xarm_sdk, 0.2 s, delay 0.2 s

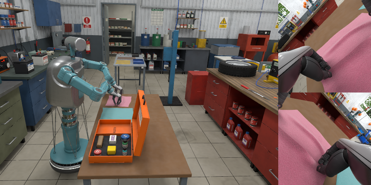R 486 -26 815, 1 0 -100, 100 -2 1, 5, tips 15 27 124, 21 45 124, 4 49 125. L 491 179 816, 1 0 -100, -100 2 -1, 1, tips 15 -32 125, 21 -49 125, 4 -48 126. Base. Camera 592 -1813 1580, 5 94 -34, 100 -5 3
right.set_servo_cartesian([486.1, -25.5, 815.5, 179.2, 0.0, 89.0])
right.set_gripper_position(43)
right.move_thumb(15.1, 27.1, 124.0)
right.move_index(21.0, 44.7, 123.7)
right.move_middle(3.9, 49.3, 124.8)
left.set_servo_cartesian([491.1, 178.9, 815.9, -179.3, -0.2, -91.2])
left.set_gripper_position(8)
left.move_thumb(14.8, -32.3, 125.3)
left.move_index(21.3, -48.8, 125.2)
left.move_middle(3.8, -47.7, 125.8)
base.move(0.0, 0.0, 0.0)

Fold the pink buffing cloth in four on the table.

right.set_servo_cartesian([486.8, -27.4, 814.8, 179.2, 0.0, 89.0])
right.set_gripper_position(0)
right.move_thumb(17.1, 47.2, 118.0)
right.move_index(19.0, 34.7, 118.7)
right.move_middle(4.6, 42.4, 122.3)
left.set_servo_cartesian([491.4, 180.3, 814.9, -179.2, -0.2, -91.2])
left.set_gripper_position(4)
left.move_thumb(17.0, -56.1, 117.2)
left.move_index(19.3, -35.1, 118.9)
left.move_middle(4.9, -41.3, 121.3)
base.move(0.1, -0.1, 0.0)
